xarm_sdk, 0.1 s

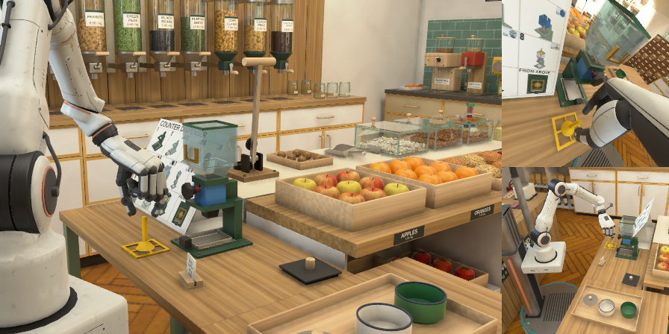R 550 252 109, 0 0 -100, 47 -88 0, 21, tips 22 37 177, 22 97 178, 9 61 105, -14 57 94, -30 56 85. Base. Camera -333 -707 515, 79 57 -23, 58 -81 1
arm.set_servo_cartesian([550.1, 252.1, 109.1, -179.9, -0.1, 28.0])
arm.set_gripper_position(129)
arm.move_thumb(21.7, 37.2, 176.8)
arm.move_index(21.6, 96.9, 178.3)
arm.move_middle(9.2, 61.3, 104.9)
arm.move_ring(-14.1, 57.2, 93.7)
arm.move_little(-30.4, 55.8, 84.6)
base.move(0.0, 0.0, 0.0)

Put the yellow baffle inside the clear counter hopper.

arm.set_servo_cartesian([550.8, 251.6, 94.1, -179.9, -0.2, 28.0])
arm.set_gripper_position(90)
arm.move_thumb(21.7, 41.2, 176.8)
arm.move_index(21.6, 90.9, 178.3)
arm.move_middle(9.1, 61.4, 105.0)
arm.move_ring(-14.2, 57.4, 93.6)
arm.move_little(-30.0, 55.8, 84.7)
